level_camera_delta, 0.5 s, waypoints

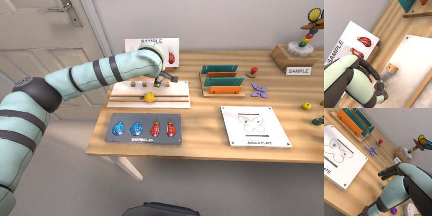R 409 334 138, 0 100 0, 15 0 99, 81, tips 13 -10 103, 18 89 104, 3 90 105. L -28 394 413, -9 100 2, -20 0 -98, 2, tips 14 -28 90, 15 -48 91, 6 -37 56. Base. Head 9 38. Camera 426, -4 81 59, 100 4 0

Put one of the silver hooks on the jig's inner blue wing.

R500500500 L498497496500509499498t500498499i500502499m500500501 E500500
